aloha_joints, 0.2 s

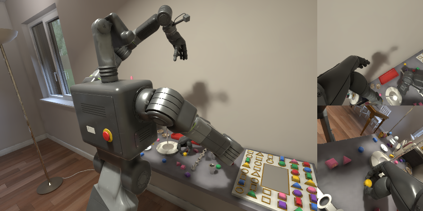R joints 40 28 -56 83 82 -74 -72, 397 -78 18, -1 0 -100, -31 95 0, 19, tips 15 29 124, 24 62 126, 6 64 125, -10 41 64, -21 39 58. L joints 128 3 -77 75 88 -103 72, 420 -66 591, 0 0 -100, -100 0 0, 96, tips 15 12 123, 21 -106 124, 4 -106 125, -13 -107 122, -28 -104 102. Torso joints 376. Base. Camera -379 -496 608, 76 58 -29, 58 -81 -9
[2.240, 0.061, -1.337, 1.311, 1.530, -1.804, 1.248, 1.00, 0.015, 0.012, 0.123, 0.021, -0.106, 0.124, 0.004, -0.106, 0.125, -0.013, -0.107, 0.122, -0.028, -0.104, 0.102, 0.698, 0.491, -0.984, 1.443, 1.437, -1.300, -1.249, 0.19, 0.015, 0.029, 0.124, 0.024, 0.062, 0.126, 0.006, 0.064, 0.125, -0.010, 0.041, 0.064, -0.021, 0.039, 0.058, 0.376, 0.000, 0.000, 0.000]

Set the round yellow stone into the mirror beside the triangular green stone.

[2.240, 0.061, -1.337, 1.311, 1.530, -1.804, 1.249, 1.00, 0.015, 0.012, 0.123, 0.021, -0.106, 0.124, 0.004, -0.106, 0.125, -0.013, -0.107, 0.122, -0.028, -0.104, 0.102, 0.706, 0.515, -0.976, 1.489, 1.445, -1.319, -1.225, 0.04, 0.016, 0.040, 0.122, 0.023, 0.057, 0.125, 0.006, 0.060, 0.124, -0.010, 0.041, 0.061, -0.020, 0.039, 0.056, 0.376, 0.000, 0.000, 0.000]
